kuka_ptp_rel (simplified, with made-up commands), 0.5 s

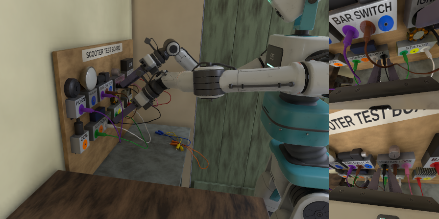R joints 55 6 -25 84 18 -81 36, 714 -95 1069, 75 20 -63, 0 -95 -31, 26. L joints 84 4 -98 64 41 -64 75, 711 9 948, 74 5 -68, 0 -100 -7, 21. Torso joints 390. Base. Camera 372 908 1320, 15 -93 -33, -98 -17 3

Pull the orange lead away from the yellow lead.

R: PTP_REL {A1 -8.10, A2 2.12, A3 -0.42, A4 25.10, A5 -2.28, A6 -16.14, A7 8.41}
L: PTP_REL {A1 4.74, A2 8.75, A3 1.77, A4 29.07, A5 -1.67, A6 -16.08, A7 12.38}
L: GRIP(21.0)
